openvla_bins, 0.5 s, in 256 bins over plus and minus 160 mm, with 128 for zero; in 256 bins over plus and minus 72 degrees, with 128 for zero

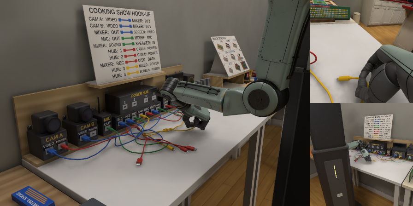R 174 107 1120, -4 76 65, 100 -3 9, 0, tips 22 49 128, 26 61 129, 8 54 76, -14 52 67. Base. Camera 426, -1 -96 -27

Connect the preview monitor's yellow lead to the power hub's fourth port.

133 140 120 128 128 128 0 128 128 128 128 128 128 128 128 128 128 128 128 128 128 128
